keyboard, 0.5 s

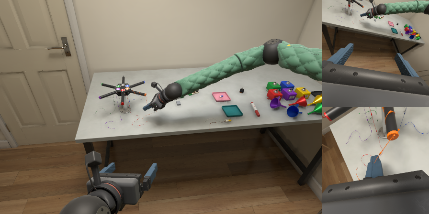R -79 693 921, -72 66 20, 28 1 96, 0. L -71 454 340, 26 44 86, 96 -22 -17, 110. Camera 1582, 1 60 80, 100 -1 0

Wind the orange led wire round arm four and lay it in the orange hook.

R> w1 z16 L> w1
